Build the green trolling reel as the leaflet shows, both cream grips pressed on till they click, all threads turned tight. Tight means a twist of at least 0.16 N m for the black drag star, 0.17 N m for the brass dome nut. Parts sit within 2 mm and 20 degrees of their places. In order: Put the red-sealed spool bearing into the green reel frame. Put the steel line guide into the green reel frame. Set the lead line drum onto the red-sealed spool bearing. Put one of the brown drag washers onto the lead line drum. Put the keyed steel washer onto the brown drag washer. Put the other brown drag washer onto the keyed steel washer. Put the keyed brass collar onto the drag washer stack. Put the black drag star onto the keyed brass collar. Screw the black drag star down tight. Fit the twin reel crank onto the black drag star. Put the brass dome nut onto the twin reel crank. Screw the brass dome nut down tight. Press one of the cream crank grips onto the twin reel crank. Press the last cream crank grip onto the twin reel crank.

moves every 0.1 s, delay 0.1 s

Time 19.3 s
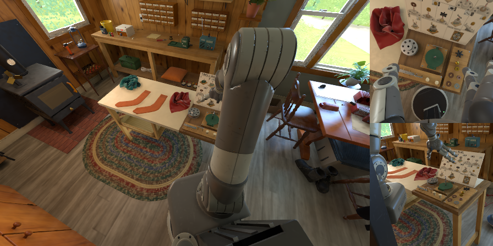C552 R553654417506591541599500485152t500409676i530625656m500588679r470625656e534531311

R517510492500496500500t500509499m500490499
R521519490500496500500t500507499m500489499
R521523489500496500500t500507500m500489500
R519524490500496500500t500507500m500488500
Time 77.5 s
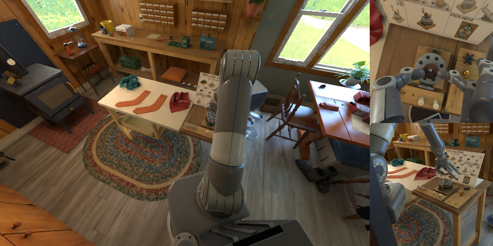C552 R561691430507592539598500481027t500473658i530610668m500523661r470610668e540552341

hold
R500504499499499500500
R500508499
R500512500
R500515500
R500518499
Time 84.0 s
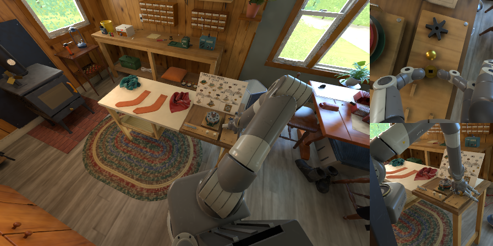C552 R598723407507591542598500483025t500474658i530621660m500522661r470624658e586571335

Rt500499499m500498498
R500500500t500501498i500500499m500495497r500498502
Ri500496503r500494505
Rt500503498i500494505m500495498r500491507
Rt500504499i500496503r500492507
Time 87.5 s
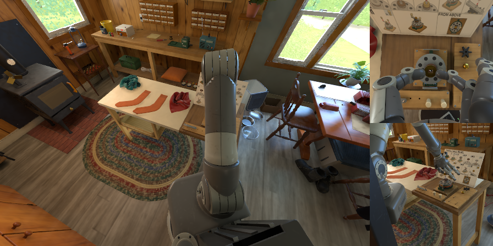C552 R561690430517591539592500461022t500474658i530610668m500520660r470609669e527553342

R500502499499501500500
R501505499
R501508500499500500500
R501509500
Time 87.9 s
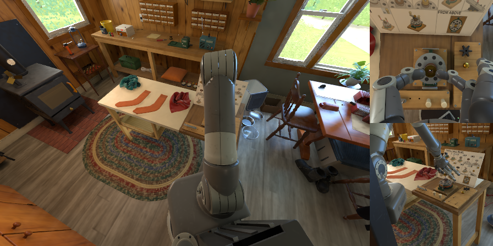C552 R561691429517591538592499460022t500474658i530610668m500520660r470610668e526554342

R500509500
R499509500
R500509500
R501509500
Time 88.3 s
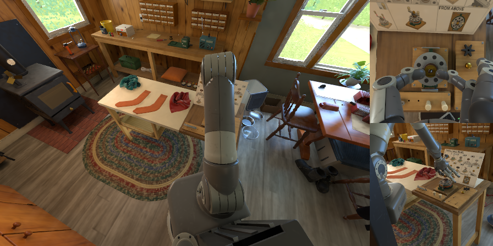C552 R561696429517591537592499460022t500474658i530610668m500520660r470610668e527556345

R501509500
R500509500
R499507499
R500505499
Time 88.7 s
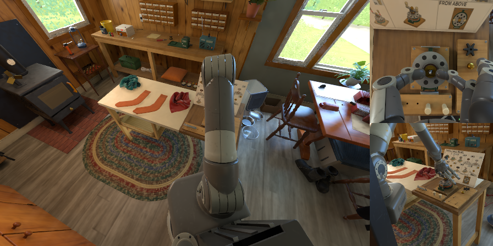C552 R561700429517591537592499460022t500474658i530610668m500520660r470610668e528558347

R500503500
hold
hold
hold
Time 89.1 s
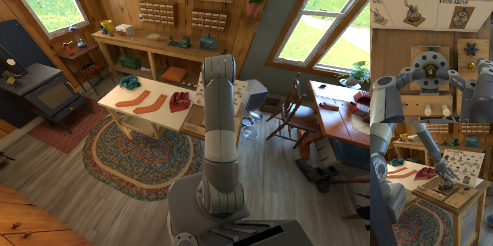C552 R561701429517591537592499460022t500474658i530610668m500520660r470610668e528559347

hold
Rm500498499
Rt500501500m500499500
Rt500499500m500501500
Rt500498500m500502500
Rt500496500m500504500
Rt500498500i500504497m500505500r500504497
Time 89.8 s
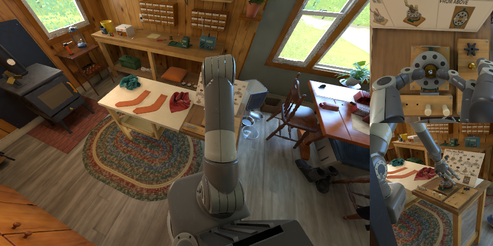C552 R561701429517591537592499460024t500473658i530610668m500521660r470610668e528559347

Ri500509494r500509493
Ri500511492r500511492
Ri500508493
Ri500505496r500506496
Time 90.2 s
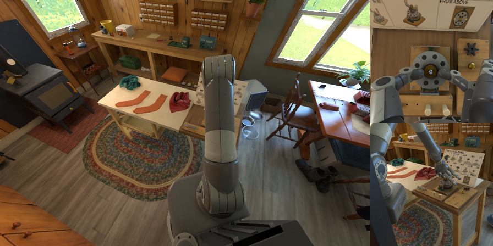C552 R561701429517591537592499460030t500472658i530621661m500525660r470619661e528559347

Ri500504496r500504497
Ri500503497
Rt500501500i500505496r500501499
R500499500t500497500m500504500
R500493500t500493500m500508500
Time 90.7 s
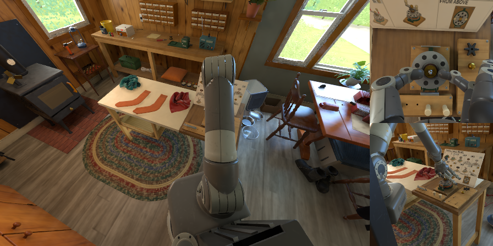C552 R561701429517591537592499460030t500472658i530621660m500525660r470623658e528559347

R501485500499501501500t500493500r500502498
R504474500497505502500
R510468501494509503500
R519476503492511504500
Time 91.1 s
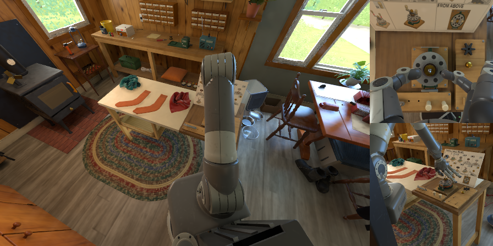C552 R562694429517592535590500457044t500466658i530623658m500533660r470623659e526556345

R529490504491512505500e511510509
R537506504491512506500
R541517504491512506500
R541524504492511506500
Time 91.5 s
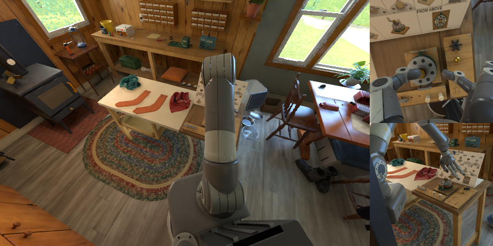C552 R574689430515597520581500442045t500465658i530623658m500533660r470623659e529560348

R540526503494511506500
R541528502494510506500
R540528503495510506500
R535528503495509506500
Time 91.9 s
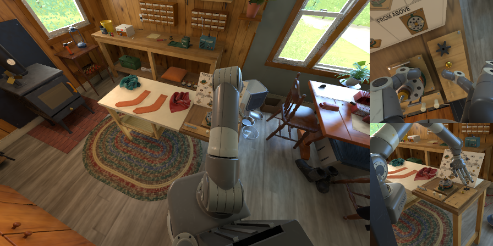C552 R591701431508599507570499429045t500465658i530623658m500533660r470623659e543576357

R530525502496508505500
R520519501498506504500
R510513501500503502500
R503506501500501500500
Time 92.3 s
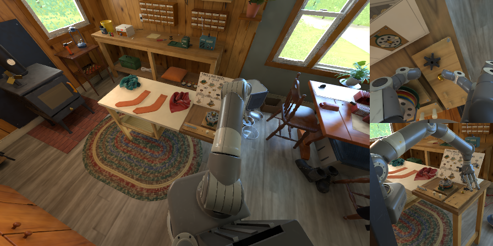C552 R604712432500600499561499421045t500465658i530623658m500533660r470623659e555594361

hold
R500499500
hold
hold
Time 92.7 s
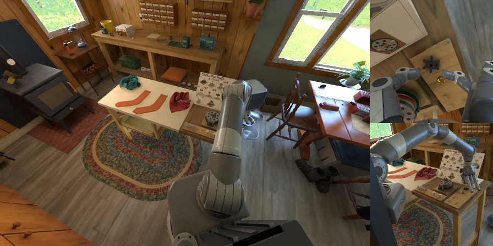C552 R605713432500600499560499420045t500465658i530623658m500533660r470623659e556596362

hold
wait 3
R500506501
R500512501501501501500
R500516500
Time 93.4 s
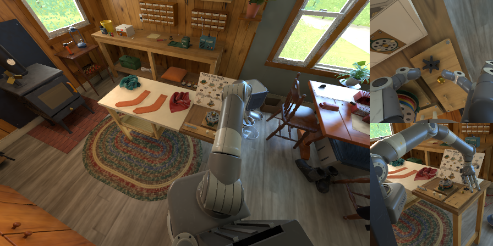C552 R605714433500600499560499420045t500465658i530623658m500533660r470623659e556596362

R500517500
R499513500
R499508500
R500503500
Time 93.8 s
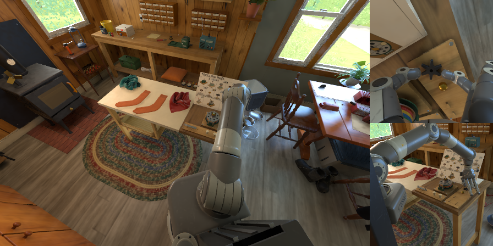C552 R605721433499600500560500420045t500465658i530623658m500533660r470623659e558601363

R500501500
hold
hold
Rt500503500i500501499m500495500r500502498
hold
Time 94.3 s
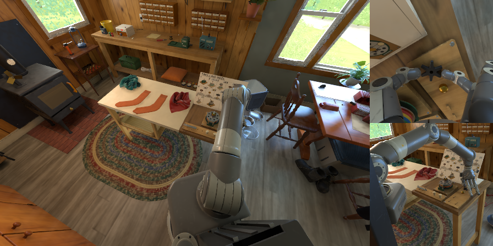C552 R605722433499600500560501420045t500465658i530623658m500533660r470623659e558601363

Rt500504500m500495500
Rt500506500i500502498m500495500
Rm500495500
Rt500504500m500495500
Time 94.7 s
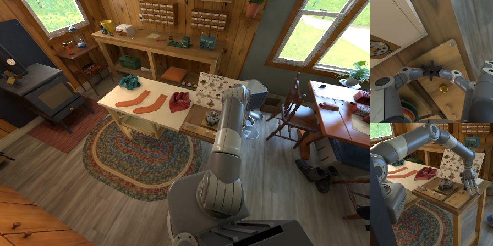C552 R605722433499600500560501420033t500470658i530622659m500526660r470622660e558601363

Rt500503500m500495500
Rt500500499i500502498m500497498r500502498
Rt500502498i500499501m500493496r500499501
Rt500504497i500495504m500491495r500495504
Ri500492506r500492506
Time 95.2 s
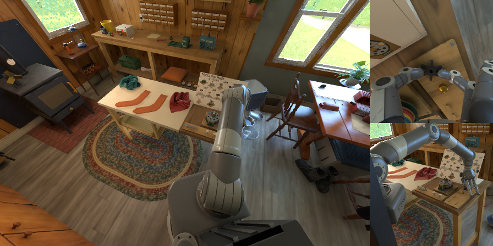C552 R605722433499600500560501420031t500470658i530621660m500524660r470621660e558601363

Rt500506498i500491507m500491497r500491506
Ri500492506r500492506
Ri500492505r500492505
Ri500497502r500492505
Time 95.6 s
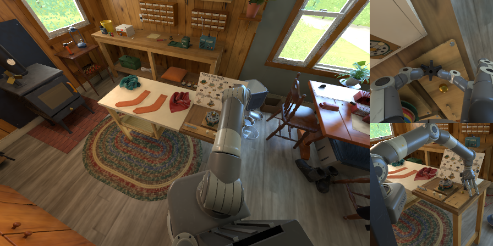C552 R605722433499600500560501420031t500470658i530612668m500524660r470611667e558601363

R500498500i500497502r500494504
R499494500i500496502r500492504
R499490500500498500500i500497502r500494504
R499485500500495500500i500498501r500496502
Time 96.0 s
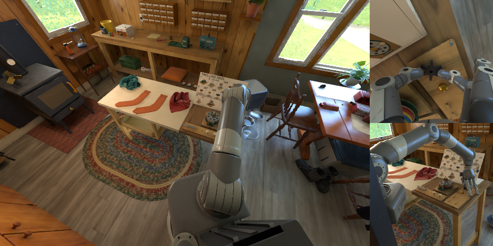C552 R605720432499600500560500420030t500470658i530606671m500524661r470605672e557600363

R497481500500490500500i500497501r500496502
R493477500500485500500i500498501r500498501
R489477499500483500500i500497501r500498501
R487478499500483500500i500496502r500498501
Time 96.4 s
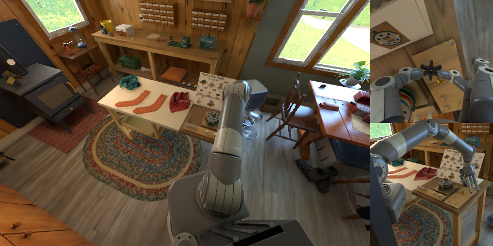C552 R603712433500600500571501430030t500470658i530602673m500524661r470600675e556594361

R485481499499482500500
R484482499499482500500i500496502
R482483499500482500500
R481484499500482500500
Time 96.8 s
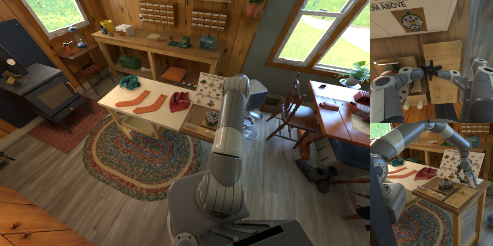C552 R597704432500600500587500452030t500470658i530598675m500524661r470598675e553585359

R480485498499483500500
R479486499499483501500
R479486499499482500500
R479487498500482500500
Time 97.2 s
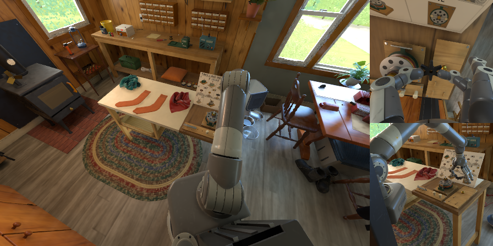C552 R588697432500600500597500477030t500470658i530597676m500524661r470598675e549577356

R478487499500482500500
R479488498499483500500
R479488499499482501500
R479489499500482501500e499488493
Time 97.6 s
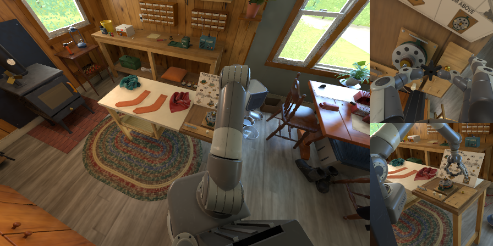C552 R579691431500600500600500505030t500470658i530597676m500524661r470598675e546570354

R480490499500482500500
R481491498500483500500
R480493499499483500500
R481495499499482500500
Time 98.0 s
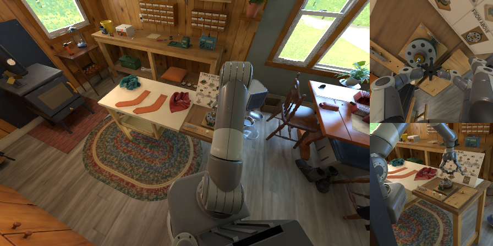C552 R570687431500600500595500532030t500470658i530597676m500524661r470598675e544565351

R483499499500483501500
R486504499500484501500
R490507499500487500500
R494509500500491500500
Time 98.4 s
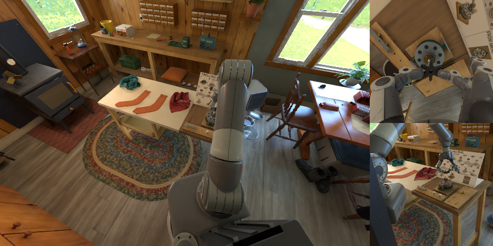C552 R562686430500600500583500556030t500470658i530597676m500524661r470598675e543564350

R498507500
R500503500500499500500
R500501500
hold
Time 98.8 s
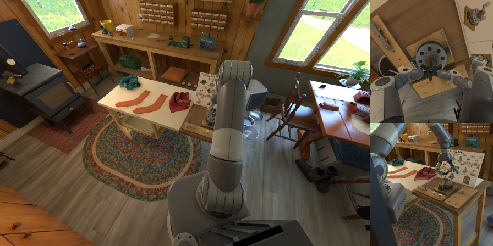C552 R561689430500600500578500563030t500470658i530597676m500524661r470598675e543565350

hold
hold
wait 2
R501503500
R502506499500499500500
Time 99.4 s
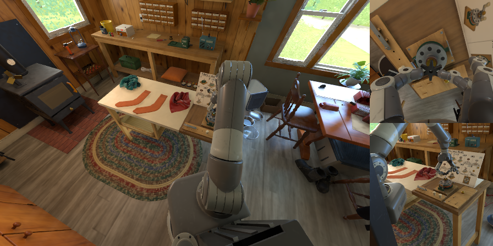C552 R561690430500600500578500563030t500470658i530597676m500524661r470598675e543565350

R501509499
R500509500
R500510500
R500510500
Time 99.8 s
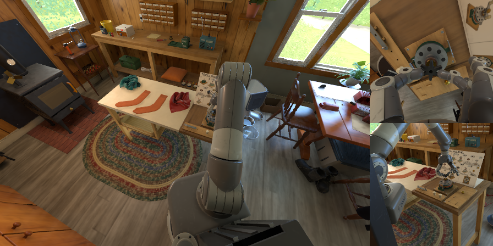C552 R561693430500600500577500564030t500470658i530597676m500524661r470598675e544566352

R500508500
R500505500
R500503500
hold
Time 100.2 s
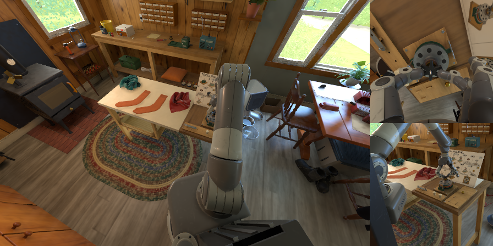C552 R561697430500600500577500564030t500470658i530597676m500524661r470598675e544568353

R500500500
hold
R500500500500502500500
R500500500500515500500
R500500500500528500500
R500500500500533499500
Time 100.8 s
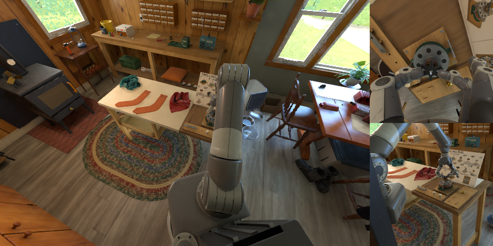C552 R561697430500600500583500556030t500470658i530597676m500524661r470598675e543569353

R500500500500531499500
R500500500500519500500
hold
hold
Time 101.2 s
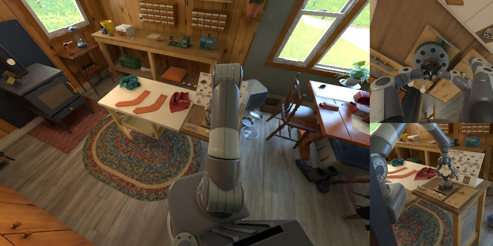C552 R561697430500600500599500517030t500470658i530597676m500524661r470598675e538569354

R500500500500500500500t500505498i500499500m500493497
Rt500502499m500498499
Rt500499500i500501500m500501500
Rt500497500i500501500m500502500
Rt500496500m500504500
Rt500493500i500506497m500508500r500506497
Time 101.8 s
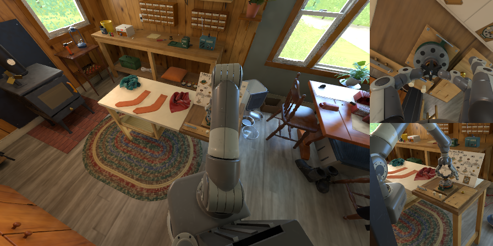C552 R561697430500600500599500516033t500469658i530597676m500525661r470598675e538569354

Rt500491506i500515491m500515509r500515491
Rt500487514i500516490m500516514r500520487
Rt500490513i500516490m500512512r500517487
Ri500514489r500512491
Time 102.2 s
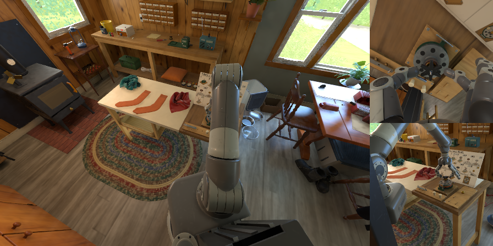C552 R561697430500600500599500516062t500457667i530611667m500542672r470615665e538569354

Ri500510492r500507494
Ri500507494
Rr500502498
Rt500501499
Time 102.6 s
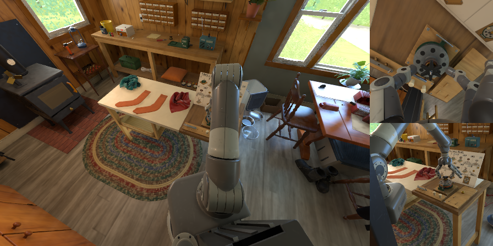C552 R561697430500600500599500516069t500453674i530623658m500545675r470623658e538569354

R499499500
R492495499
R485490496
R487492489500498500500
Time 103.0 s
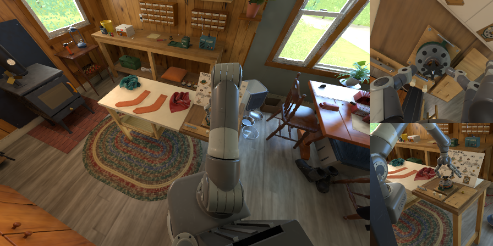C552 R559695429500600500599500516068t500453673i530624657m500545675r470624657e537568353

R492497481500496500500
R491500479500495500500m500499500
R486500483500495500500
R481500489499495500500m500498500
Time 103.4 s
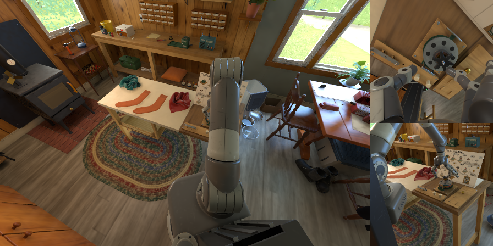C552 R554694422500600500597500522070t500453673i530624657m500546675r470624657e535562349

R479501496499495500500
R480501504499495500500m500496499
R483501509500496500500
R488500515500495500500m500496499
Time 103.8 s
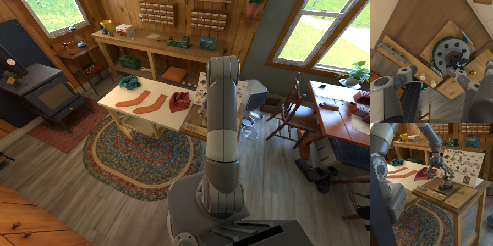C552 R546694422500600500596500530069t500453673i530624657m500546675r470624657e531560348

R494500518500495500500m500497500
R502500519500495501500
R509500518500495501500m500501501
R516500514500495500500
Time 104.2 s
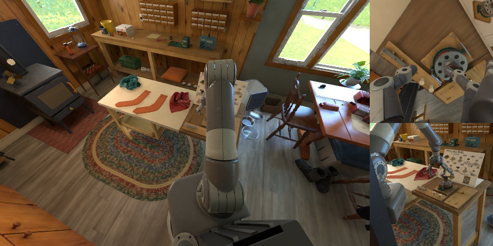C552 R545694429500600499593500537064t500453673i530624657m500541674r470624657e531564351

R519501509500495500500m500504501
R521501501500495500500e517502501
R522500495501496500500m500506501
R520500488501496500500
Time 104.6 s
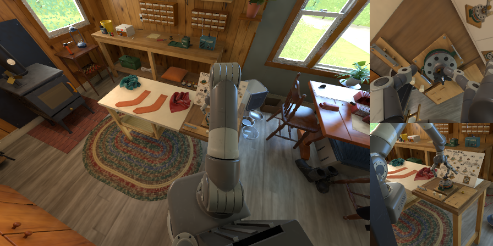C552 R553694431500600499590500544064t500453673i530624657m500541675r470624657e536568353

R515500482500495500500m500505500
R508500478500495500500m500504500
R502500477500496500500
R495500478499496500500
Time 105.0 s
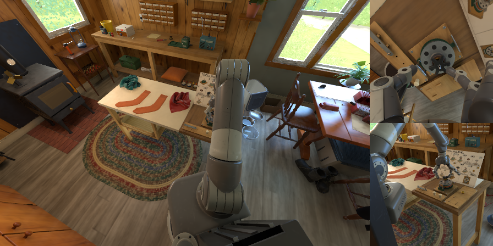C552 R558694424500600500586500550071t500453673i530624657m500547675r470624657e540563350

R488500482499496500500m500499500
R483501488500495500500m500497500
R481501493500495500500m500496500
R480500500499495500500m500495500
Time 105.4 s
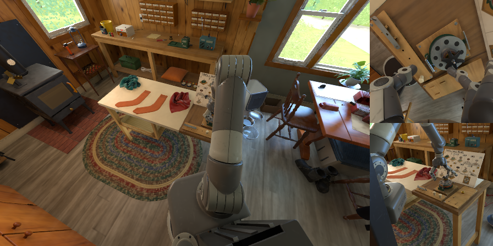C552 R553694417501600500583499556073t500453673i530624657m500549675r470624657e539558346

R481500507499495501500m500494500
R485501514500495501500m500494500
R492501518500495500500m500496500
R499500520500495500500
